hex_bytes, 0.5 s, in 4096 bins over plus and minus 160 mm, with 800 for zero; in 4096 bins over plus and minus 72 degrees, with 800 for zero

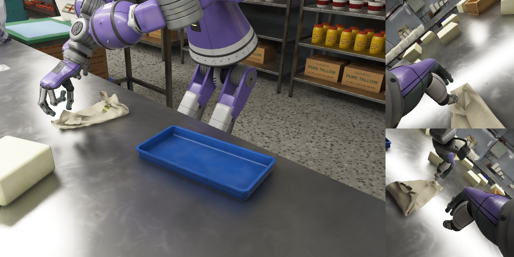R -370 372 1124, -1 100 -1, -49 -1 -87, 21, tips 15 29 125, 24 65 126, 6 65 125, -10 40 66. L -376 407 917, 0 100 1, 73 0 68, 35, tips 15 -22 124, 23 -71 125, 6 -72 125, -10 -40 66. Base. Camera 466, 0 46 89, 100 0 0

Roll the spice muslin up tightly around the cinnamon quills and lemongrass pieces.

800800800800800800C79800800800800800800800800800800800800838827A017FF7ED800A2D800800800800800800800800800800800800800800800
